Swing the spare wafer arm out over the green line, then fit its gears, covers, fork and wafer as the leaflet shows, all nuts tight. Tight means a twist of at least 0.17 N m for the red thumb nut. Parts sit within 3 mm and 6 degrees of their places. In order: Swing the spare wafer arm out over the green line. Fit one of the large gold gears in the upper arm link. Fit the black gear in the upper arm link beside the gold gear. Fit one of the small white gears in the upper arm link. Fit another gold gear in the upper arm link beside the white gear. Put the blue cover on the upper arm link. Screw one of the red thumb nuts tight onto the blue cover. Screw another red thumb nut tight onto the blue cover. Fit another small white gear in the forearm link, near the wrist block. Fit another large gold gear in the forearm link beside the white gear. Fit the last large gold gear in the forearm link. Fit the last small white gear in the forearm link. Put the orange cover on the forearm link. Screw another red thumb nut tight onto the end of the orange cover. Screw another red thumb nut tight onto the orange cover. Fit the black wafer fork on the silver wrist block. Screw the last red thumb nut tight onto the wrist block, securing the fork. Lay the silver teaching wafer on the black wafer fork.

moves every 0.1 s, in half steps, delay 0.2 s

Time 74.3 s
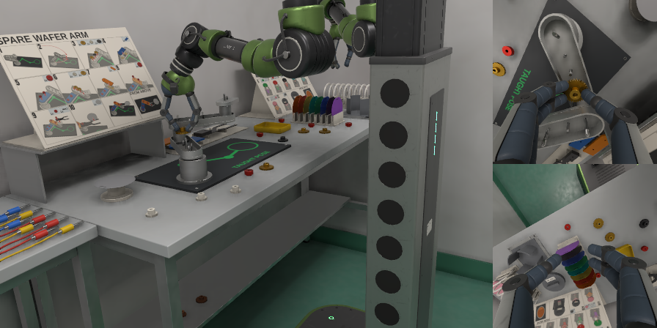C517 R587542669500600500417500445039t500471645i512528646m488528647e593517582 L455568560501600500400501508019t500518646i512482647m488481647e532518497

L500502500
hold
hold
hold
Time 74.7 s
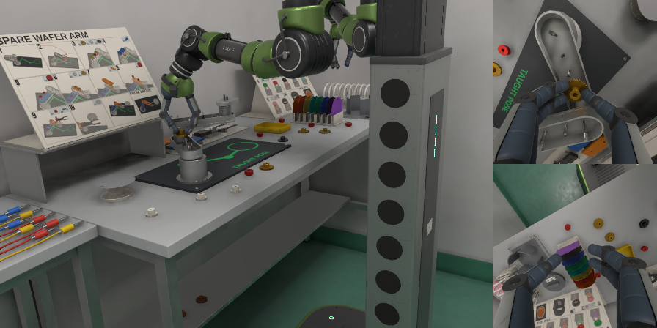C517 R587542669500600500417500445039t500471645i512528646m488528647e593517582 L455569561500600500400500508019t500518646i512482647m488481647e532518498

hold
L501498497
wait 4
L503502501
L505506502
L504508505
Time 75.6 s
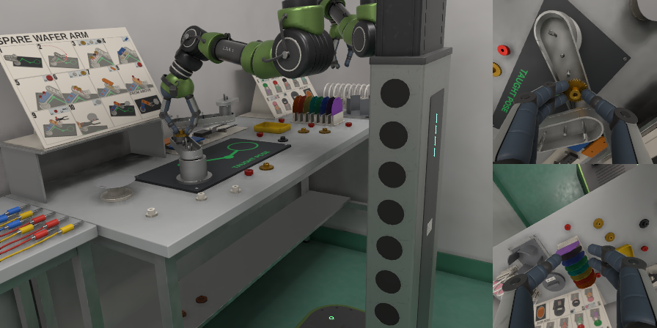C517 R587542669500600500417500445039t500471645i512528646m488528647e593517582 L455569561500600500400500508019t500518646i512482647m488481647e532518498

L502508506
L500508506503502501500
L498508507
L498508507
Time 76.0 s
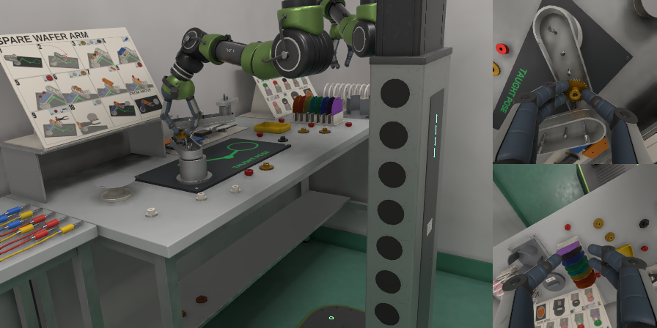C517 R587542669500600500417500445039t500471645i512528646m488528647e593517582 L455570562500600500400500508019t500518646i512482647m488481647e532518498

L498508507500500500500
L500510504
L501510502500498500500
L500510500500492500500
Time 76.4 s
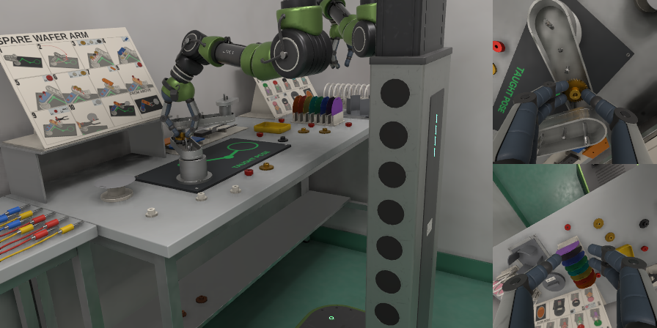C517 R587542669500600500417500445039t500471645i512528646m488528647e593517582 L454572563500600500400500509019t500518646i512482647m488481647e531518498

L502510499500486500500
L502510499500480500500
L502510499500478500500
L500506500500482500500
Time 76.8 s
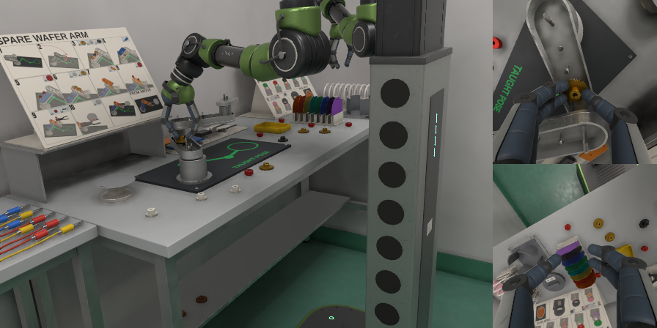C517 R587542669500600500417500445039t500471645i512528646m488528647e593517582 L454574563500600500400500503019t500518646i512482647m488481647e531518499

hold
L502498499500502500500
L502498499500506500500
hold
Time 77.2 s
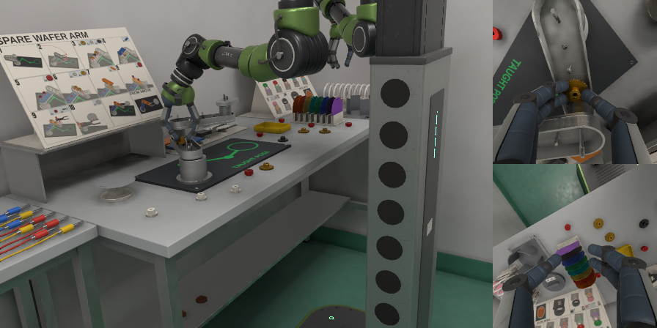C517 R587542669500600500417500445039t500471645i512528646m488528647e593517582 L454574563501600500400501496019t500518646i512482647m488481647e530518500

hold
L502498499501502502500
hold
Li500514494
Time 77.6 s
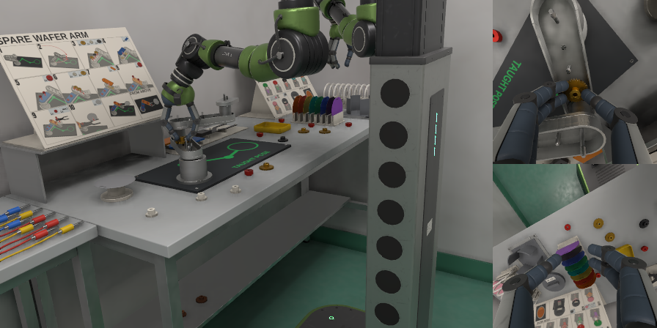C517 R587542669500600500417500445039t500471645i512528646m488528647e593517582 L454574563501600500400501498019t500518646i512482647m488481647e530518500

L502500499500502500500t500487495i500509496m500512496
Lt500498498i500501498m500503498
Lt500506499i500495499m500496499
Lt500507500i500494500m500495500
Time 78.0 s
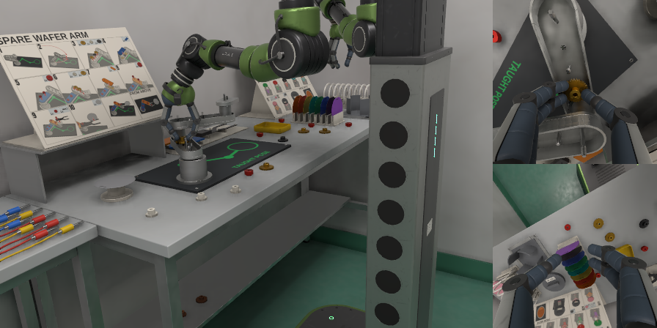C517 R587542669500600500417500445039t500471645i512528646m488528647e593517582 L454574563500600500400500499019t500518646i512482647m488481647e530518499

Li500494501m500494500
hold
Li500499500
L500496496m500495501
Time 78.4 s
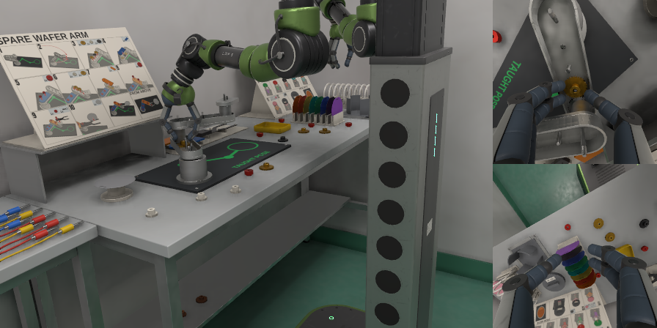C517 R587542669500600500417500445039t500471645i512528646m488528647e593517582 L454574564500600500400500499028t500523645i512477647m488479646e530518499

L505482490t500503501
L506462483
L515434484500502500500t500501500m500501500
L528410489500506500500
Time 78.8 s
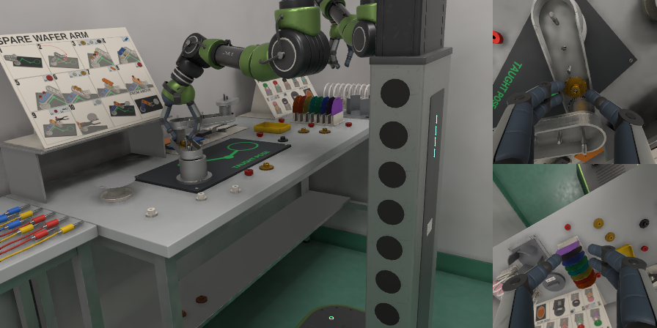C517 R587542669500600500417500445039t500471645i512528646m488528647e593517582 L455572563500600500400500499033t500525646i512477646m488474647e531518499

L556390500500512500500t500499499m500502500
L581380516500518500500t500499500
L597384542500524500500
L606394569500526500500
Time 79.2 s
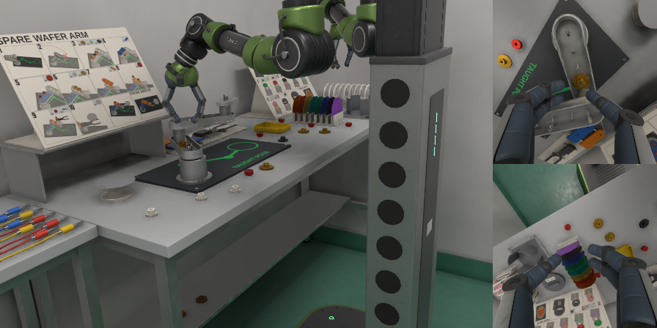C517 R587542669500600500417500445039t500471645i512528646m488528647e593517582 L461557562500600501400500504031t500525645i512477646m488476647e533518496

L605414595500528500500
L602436615499530498500
L602466628499530498500
L604496632499530498500
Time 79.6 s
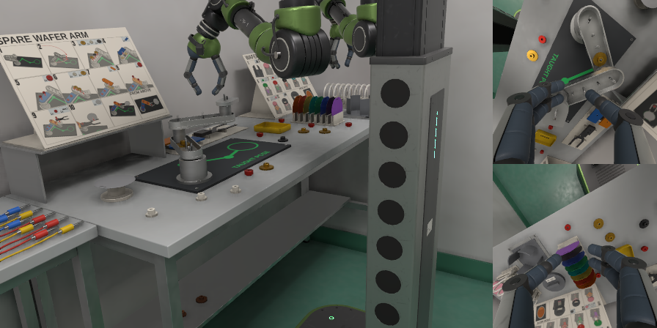C517 R587542669500600500417500445039t500471645i512528646m488528647e593517582 L477542575499600500402499519031t500525646i512477646m488476647e528518499

L607530628499528498500
L607556622499526498500
L605580612502524499500
L602594604502524499500
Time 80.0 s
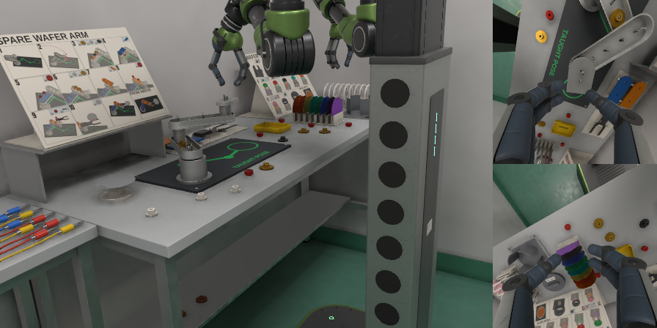C517 R587542670500600500417500445039t500471645i512528646m488528647e593517582 L493544596499600499406500534031t500525646i512477646m488476647e525518510

L602606598502522499500
L600612594502522499500
L599616591502522499500
L596614588504520499500
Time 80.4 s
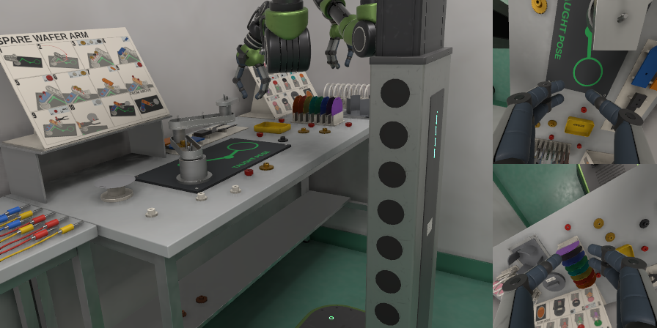C517 R587542669500600500417500445039t500471645i512528646m488528647e593517582 L509560612499600499411499545031t500525646i512477646m488476647e526517519

L588606578504518499500
L578594569502516499500
L561574554502514499500
L547556540
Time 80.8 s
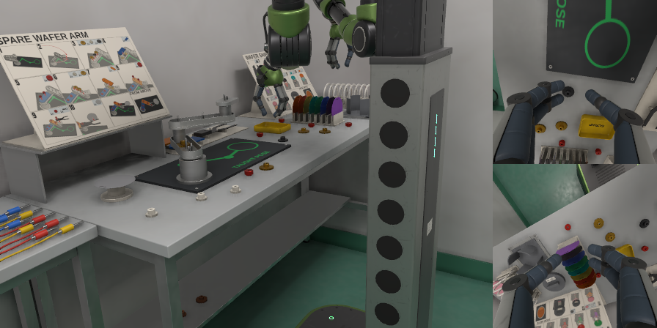C517 R587542670500600500417500445039t500471645i512528646m488528647e593517582 L522577625499600499416499554031t500525646i512477646m488476647e529514530

L531538525501506497500
L520524514501504497500
L512514508
L506508504502502499500
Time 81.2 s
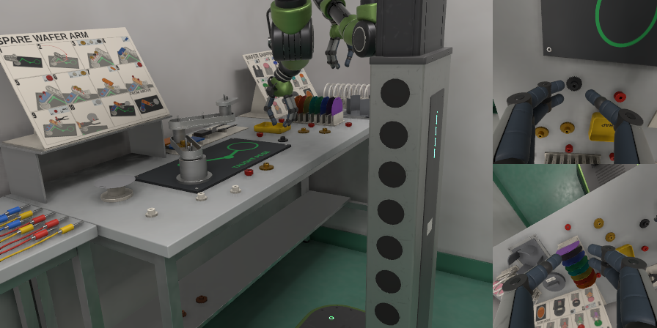C517 R587542670500600500417500445039t500471645i512528646m488528647e593517582 L529584631499600499418500558031t500525646i512477646m488476647e531512537

hold
L502500499
hold
hold
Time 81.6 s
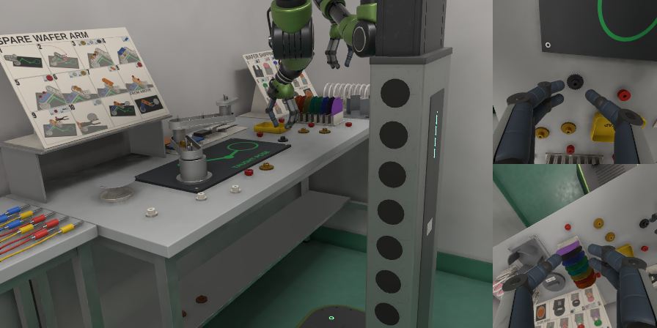C517 R587542670500600500417500445039t500471645i512528646m488528647e593517582 L529586632500600500419500558031t500525646i512477646m488476647e531512538

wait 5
L500498496
hold
hold
hold
L497514499t500501500i500499500
L494528502
L494542502
L496548501
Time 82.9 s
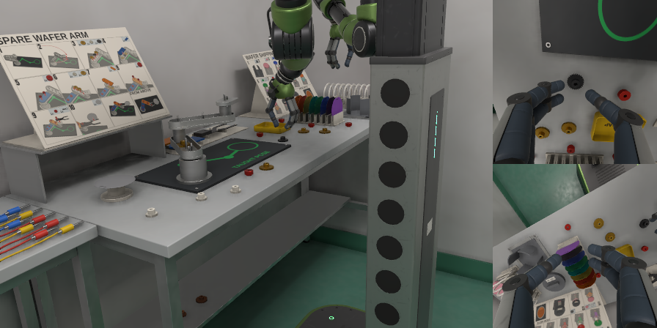C517 R587542670500600500417500445039t500471645i512528646m488528647e593517582 L529587632500600500419500558031t500525646i512476646m488476647e531512538

L499546498
L501540497
L501528497
L501518497
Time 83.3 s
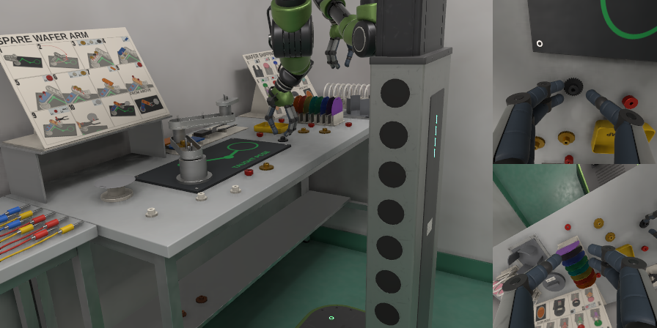C517 R587542670500600500417500445039t500471645i512528646m488528647e593517582 L529594632500600500419500558032t500525646i512476646m488476647e531511541

L501510497
hold
L499502498
hold
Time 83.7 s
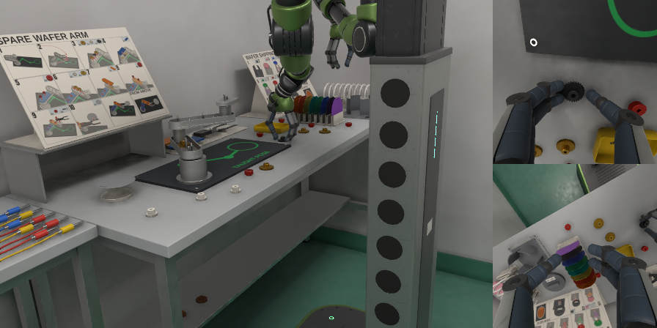C517 R587542670500600500417500445039t500471645i512528646m488528647e593517582 L529597632500600500419500558032t500525646i512476646m488476647e532510542

Lm500499500
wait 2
L500498496
L500494496i500501500
hold
L501494497
hold
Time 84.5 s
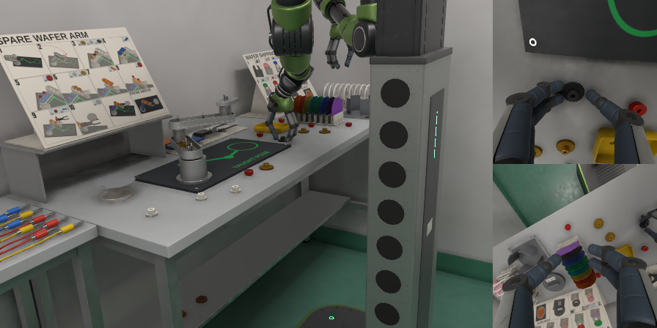C517 R587542670500600500417500445039t500471645i512528646m488528647e593517582 L529597632500600500419500558032t500525646i512476646m488476646e532510542

hold
hold
Lt500495500i500505500m500505500
hold
Lt500495500m500505500
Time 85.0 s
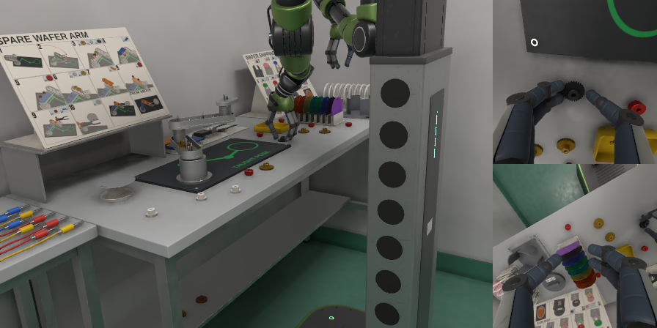C517 R587542670500600500417500445039t500471645i512528646m488528647e593517582 L529596632500600500419500558030t500525646i512477646m488476647e532510542

Lt500495500i500505500m500505500
Lt500495500m500505500
Lt500495500i500505500m500505500
Lt500495500i500505500m500505500
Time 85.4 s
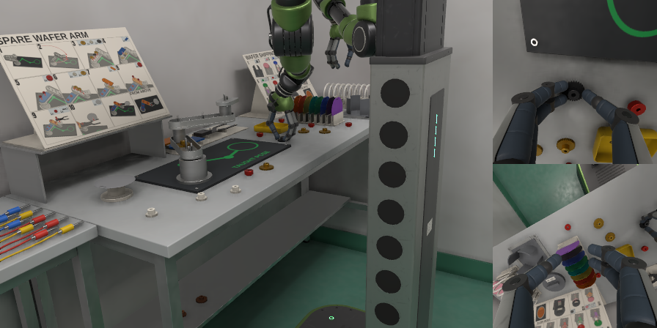C517 R587542670500600500417500445039t500471645i512528646m488528647e593517582 L529596632500600500419500558018t500518646i512483646m488483647e532510542

Lt500494500i500501500m500500499
Lt500497499i500502499m500503499
Lt500492496i500506497m500507497
Lt500488494i500510496m500511496
Li500511496m500512496
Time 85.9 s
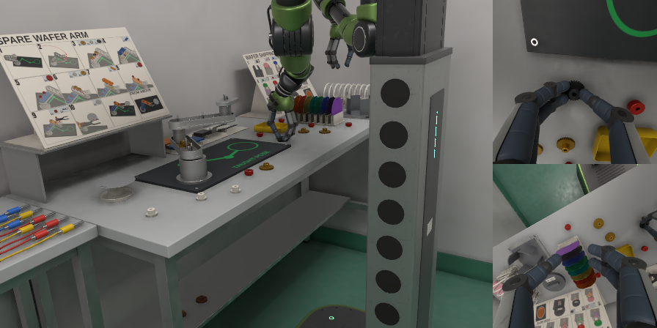C517 R587542670500600500417500445039t500471645i512528646m488528647e593517582 L529596632500600500419500558014t500515646i512484647m488483647e532510542

L499492496
L499476496
L498456488500498500500
L494438472500492500500
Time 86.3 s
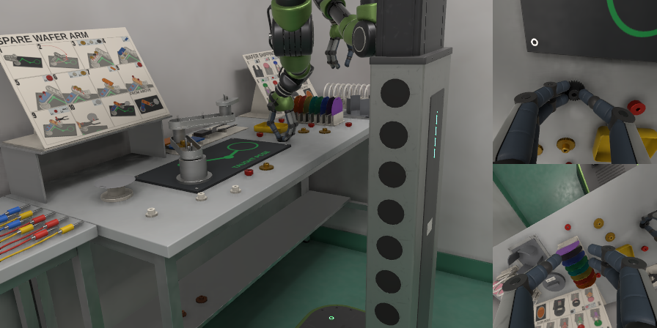C517 R587542670500600500417500445039t500471645i512528646m488528647e593517582 L529596632500600500419500558013t500514645i512484647m488483647e531510541

L487428449500484500500
L479426422500476500500
L470426400500468500500
L465426381497462499500
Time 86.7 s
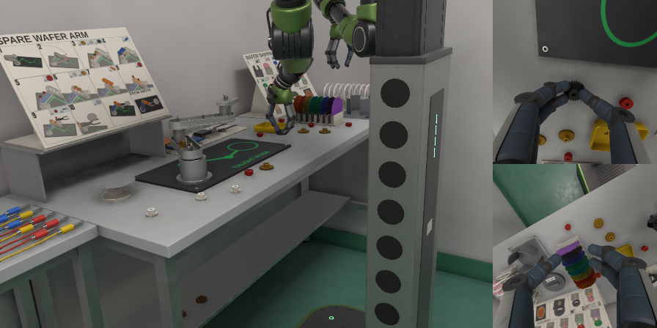C517 R587542670500600500417500445039t500471645i512528646m488528647e593517582 L527587628500600500416500554013t500514645i512484647m488483647e530514532

L462426371497458499500
L459426364498456501500
L453428361498456501500
L446432360498456501500
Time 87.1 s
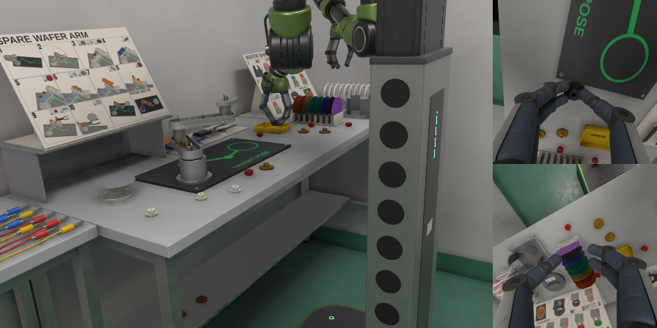C517 R587542669500600500417500445039t500471645i512528646m488528647e593517582 L522575610500600500407500536013t500514645i512484647m488483647e527517515

L437438363498454501500
L423446367498456501500
L407454375498456501500
L392466385498458501500
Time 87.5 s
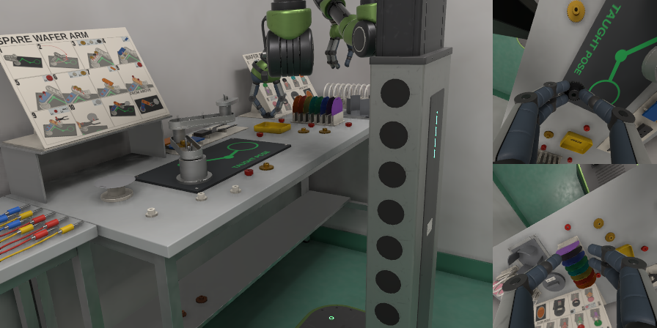C517 R587542669500600500417500445039t500471645i512528646m488528647e593517582 L513564589500600500401500513013t500514645i512484647m488483647e526518499

L380478398498462501500
L370490411498466501500
L362500424499470503500
L355506435499472503500
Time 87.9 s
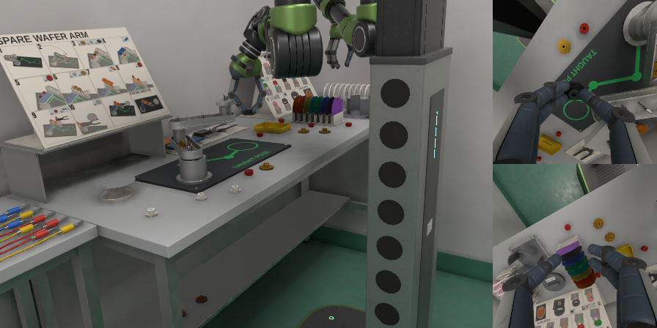C517 R587542669500600500417500445039t500471645i512528646m488528647e593517582 L497559571501600500400501491013t500514645i512484647m488483647e529517488

L356512442499474503500
L359516445499474503500
L376522451499478503500
L399526459499482503500
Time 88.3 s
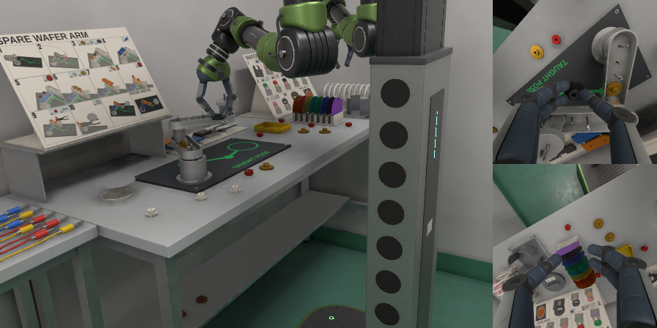C517 R587542669500600500417500445039t500471645i512528646m488528647e593517582 L474560561502600500403501476013t500514645i512484647m488483647e533517492

L429528471499488503500
L454528481
L477524490
L489516494
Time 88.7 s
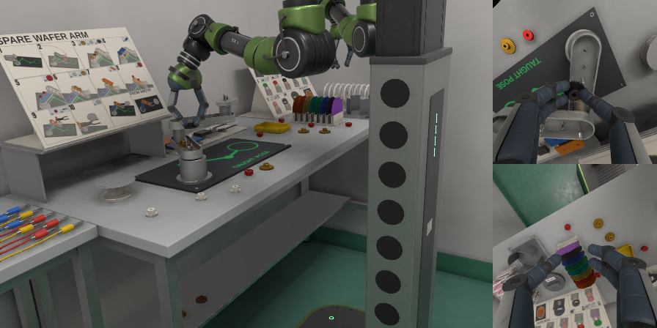C517 R586542669500600500417500445039t500471645i512528646m488528647e593517582 L459564555502600500406501467013t500514645i512484647m488483647e532518497

L497510497501498502500
hold
hold
hold
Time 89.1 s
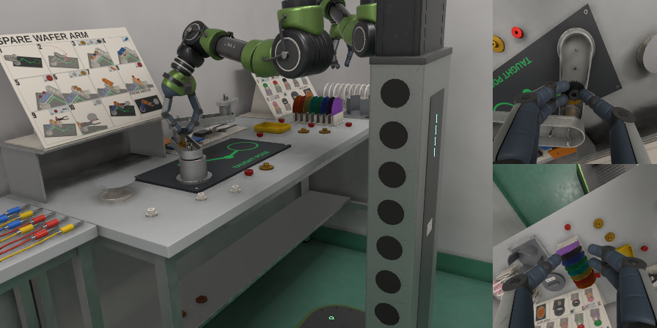C517 R587542669500600500417500445039t500471645i512528646m488528647e593517582 L457567554501600500406501466013t500514645i512484647m488483647e532518498

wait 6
L502500499
L503502501
L503506503501502502500
L503510503
L503512501
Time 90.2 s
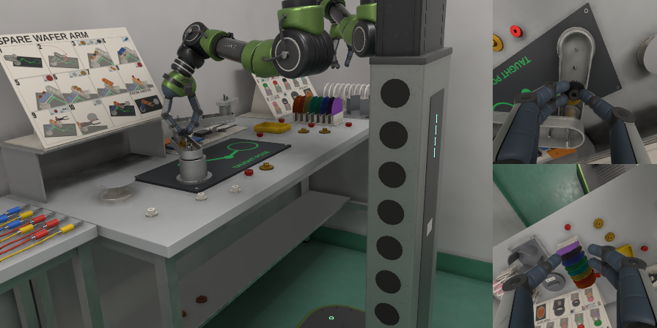C517 R587542669500600500417500445039t500471645i512528646m488528647e593517582 L457567554500600500406500466013t500514645i512484647m488483647e532518497

L502512499500500500500
L501512497
L501512497
L501512497500498500500
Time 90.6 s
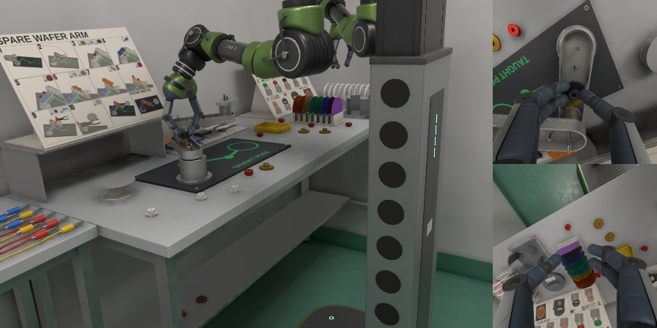C517 R587542669500600500417500445039t500471645i512528646m488528647e593517582 L457569555500600500406500466013t500514645i512484647m488483647e532518497

L501500497500500500500
L500494500
hold
hold
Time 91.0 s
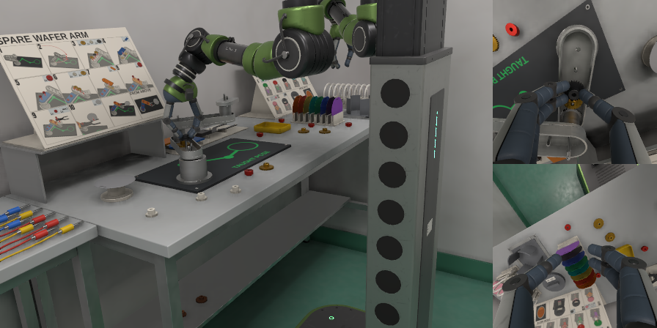C517 R587542669500600500417500445039t500471645i512528646m488528647e593517582 L457570555500600500406500466013t500514645i512484647m488483647e532518497

hold
hold
hold
hold
L501500502
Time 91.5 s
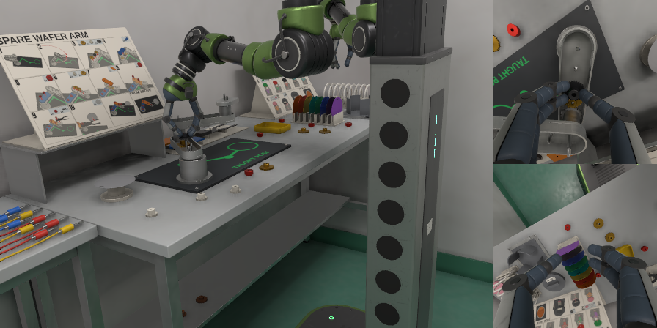C517 R587542669500600500417500445039t500471645i512528646m488528647e593517582 L457570555500600500406500466013t500514645i512484647m488483647e532518497

L500502500500496500500
L498504501501490502500
L497504499501488502500
L499502498500490500500
L499502498502496499500
L501502497500502500500
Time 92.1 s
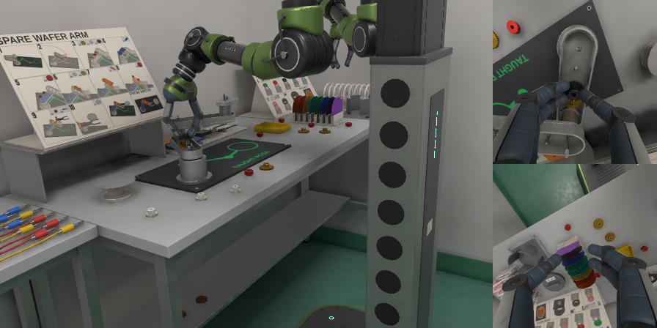C517 R587542669500600500417500445039t500471645i512528646m488528647e593517582 L457570555500600500408500462013t500514645i512484647m488483647e532518498

L501502497500510500500
L504502499500516500500
L504502499500518500500
L503502501500518500500
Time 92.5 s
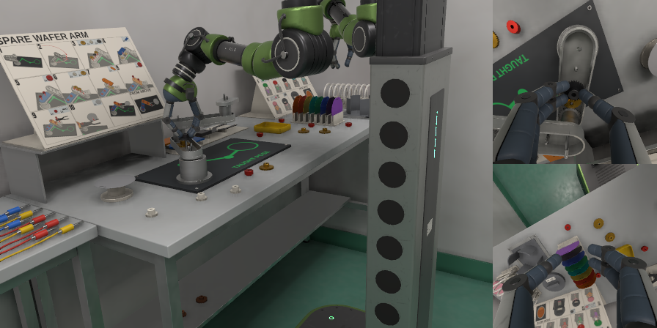C517 R587542669500600500417500445039t500471645i512528646m488528647e593517582 L457570555500600500406500465013t500514645i512484647m488483647e532518497

hold
L501502502500504500500
L500504500502496499500
L500504500502488499500
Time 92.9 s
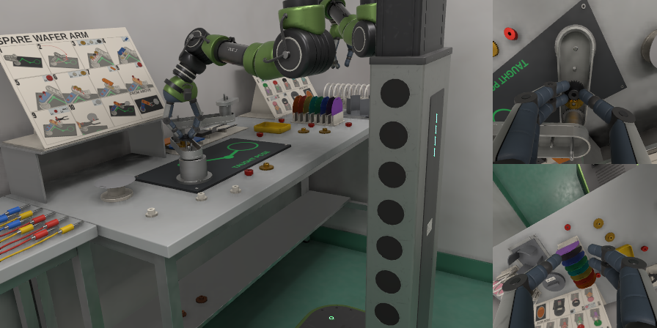C517 R587542669500600500417500445039t500471645i512528646m488528647e593517582 L457571555500600499404500472013t500514645i512484647m488483647e533518497

hold
L500502500501492502500
hold
hold
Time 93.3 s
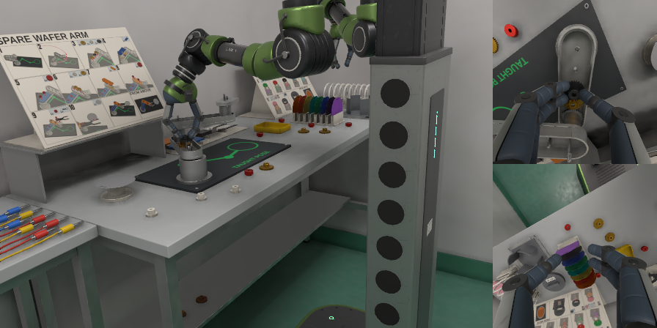C517 R587542669500600500417500445039t500471645i512528646m488528647e593517582 L457571555500600500406500467013t500514645i512484647m488483647e532518497

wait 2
L500502500
L500508500
L500512500
L502500499
